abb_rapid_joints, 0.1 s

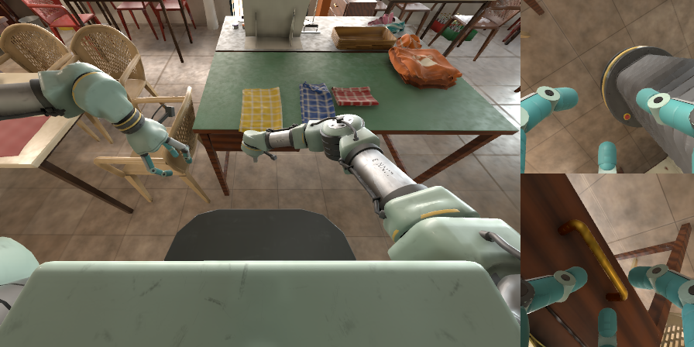R joints 73 2 -113 68 -157 68 134, 630 22 746, 57 0 -82, -41 87 -29, 42, tips 0 -29 147, 26 15 146, -25 15 147. L joints 109 63 -115 123 -100 78 -57, 402 254 960, 0 -26 -96, -1 -96 26, 60, tips 0 38 147, 33 -19 147, -33 -19 147. Torso joints 368. Base. Head 0 58. Camera 95 2 1388, 53 0 -85, 0 -100 0
T_ROB_R: MoveAbsJ [73.1,1.9,-113.0,68.1,-157.0,67.6,134.3], vmax, fine, tool0;
T_ROB_R: g_MoveTo 42.2;
T_ROB_R: Set_thumb [0.0,-28.7,146.5];
T_ROB_R: Set_index [25.5,15.1,146.2];
T_ROB_R: Set_middle [-24.9,14.6,146.7];
T_ROB_L: MoveAbsJ [109.4,62.6,-115.4,122.5,-100.2,77.7,-57.3], vmax, fine, tool0;
T_ROB_L: g_MoveTo 59.7;
T_ROB_L: Set_thumb [0.0,37.6,147.1];
T_ROB_L: Set_index [32.9,-18.6,147.1];
T_ROB_L: Set_middle [-33.0,-18.9,146.7];
Set_torso [368.5];
Set_base [0.0,0.0,0.0];
Set_head [0.0,58.0];

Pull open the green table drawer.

T_ROB_R: MoveAbsJ [71.1,-0.4,-112.9,59.1,-152.4,61.7,131.0], vmax, fine, tool0;
T_ROB_R: g_MoveTo 36.9;
T_ROB_R: Set_thumb [0.0,-25.3,146.0];
T_ROB_R: Set_index [22.0,12.6,145.8];
T_ROB_R: Set_middle [-20.9,12.1,145.8];
T_ROB_L: MoveAbsJ [109.3,62.6,-115.4,122.5,-100.3,77.5,-57.3], vmax, fine, tool0;
T_ROB_L: g_MoveTo 59.9;
T_ROB_L: Set_thumb [0.0,37.7,147.0];
T_ROB_L: Set_index [33.2,-18.6,147.1];
T_ROB_L: Set_middle [-33.2,-18.9,146.7];
Set_base [0.2,0.0,0.0];
Set_head [-0.2,57.9];
